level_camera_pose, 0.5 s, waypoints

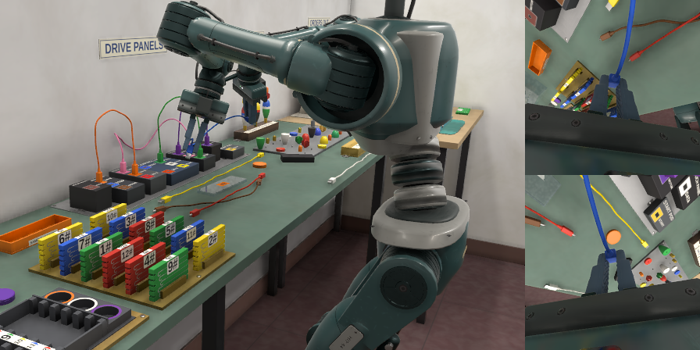R -22 315 1693, 5 92 38, -55 -29 78, 13. L -152 324 1346, -25 91 -32, 96 28 6, 13. Base. Camera 1282, 1 28 96, 100 -4 0
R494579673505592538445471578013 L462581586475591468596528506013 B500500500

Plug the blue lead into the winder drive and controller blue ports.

R457576671476593527486469594000 L430577595465594498583532547000
